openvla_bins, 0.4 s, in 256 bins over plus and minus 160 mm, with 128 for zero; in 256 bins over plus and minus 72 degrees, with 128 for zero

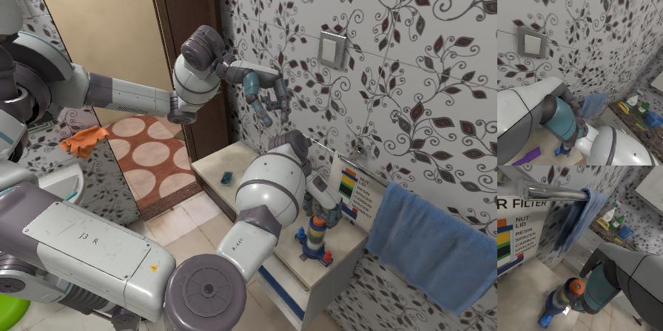R 215 157 834, 4 75 66, 74 42 -52, 30, tips 22 23 154, 22 93 155, 8 54 92. L 65 -117 672, 30 95 -12, -93 26 -25, 9, tips 22 -37 154, 24 -79 155, 9 -55 92. Base. Camera 1616, -3 -75 -66

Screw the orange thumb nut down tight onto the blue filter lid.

128 128 128 128 121 122 62 128 129 128 128 128 128 128 128 128 128 128 128 128 128 128 20 128 128 128 128 128 128 128 128 128 128 128 128
